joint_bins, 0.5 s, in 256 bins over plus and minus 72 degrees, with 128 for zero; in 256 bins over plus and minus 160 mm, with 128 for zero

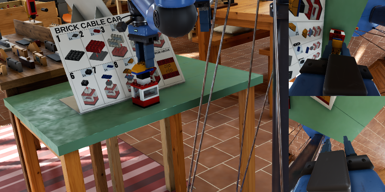R joints 12 -22 135 0 -113 -33, 282 -260 199, 0 0 -100, 35 -94 0, 43. L joints -38 -1 104 0 -104 -69, 357 1 135, 0 0 -100, -96 29 0, 31. Torso joints 778. Base. Camera -399 967 460, 59 -73 -34, -80 -60 -10

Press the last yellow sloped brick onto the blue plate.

128 129 127 128 127 128 116 128 128 124 128 132 128 0 128 128 128 128
